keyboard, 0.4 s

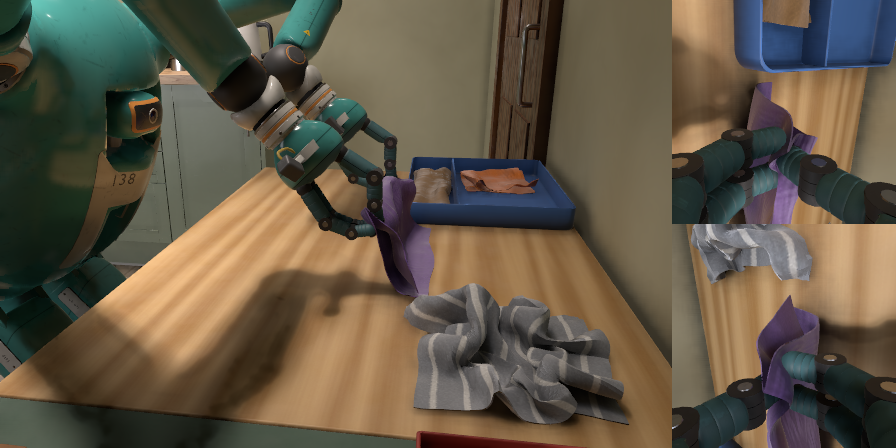R 42 225 668, 69 72 -11, -71 70 12, 0, tips 0 -7 142, 12 6 144, -12 8 145. L 82 223 886, 69 71 -12, 70 -70 -12, 0, tips 0 4 142, 12 -7 145, -12 -6 145. Base. Camera 318, 0 32 95, 100 1 0

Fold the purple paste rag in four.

R> a16 f9 w2 i1 j2 L> a17 f9 w4 i1 j2
